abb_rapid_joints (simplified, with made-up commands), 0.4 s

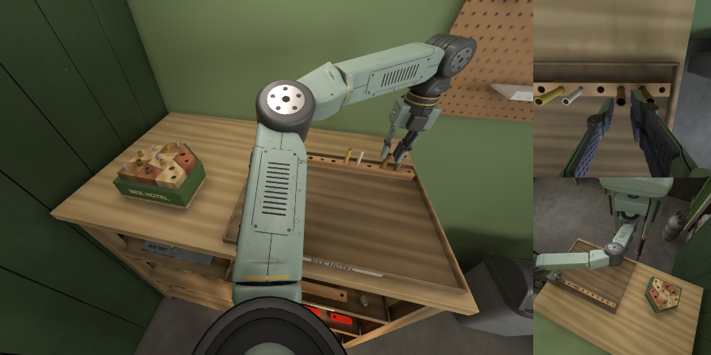R joints -3 113 89 72 68 98 -59, 707 -342 95, -1 -1 -100, -19 -98 1, 24. Torso joints 597. Base. Head 2 45. Camera 238 3 450, 71 2 -70, 3 -100 0
MoveAbsJ [-3.1,113.2,89.1,71.8,67.6,97.6,-59.4], v10, fine, tool0;
g_MoveTo 23.6;
Set_torso [597.4];
Set_base [0.0,0.0,0.0];
Set_head [1.8,44.8];

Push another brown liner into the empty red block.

MoveAbsJ [-3.2,113.1,89.2,72.0,67.7,97.4,-59.5], v10, fine, tool0;
g_MoveTo 9.0;
